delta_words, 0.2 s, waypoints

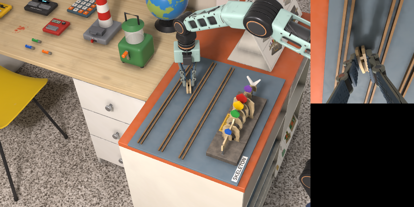R 21 1233 1266, 0 100 0, 100 0 -2, 18. Base. Camera 1277, -7 73 68, 100 9 0

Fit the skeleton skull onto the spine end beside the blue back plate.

R right 2 up 19 near 12 cw 1 close 18 B500500500
